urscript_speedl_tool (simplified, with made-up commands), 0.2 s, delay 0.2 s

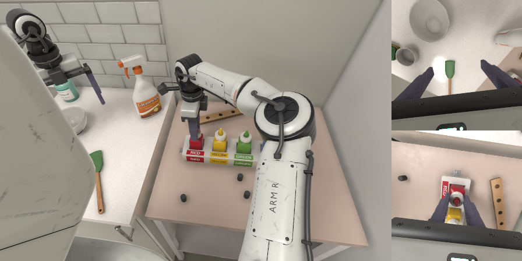R -33 562 477, 0 100 0, 17 0 99, 37. L -397 440 491, 0 100 0, 84 0 55, 128. Base. Camera 1538, -4 76 65, 100 6 0

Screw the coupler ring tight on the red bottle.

right: speedl(in_tool([0.000, 0.000, 0.000, 0.00, 0.00, 0.00]), a=5)
right: rq_move(157)
left: speedl(in_tool([0.000, 0.000, 0.000, 0.00, 0.00, 0.00]), a=5)
left: rq_move(0)
set_base([0.000, 0.000, 0.00])
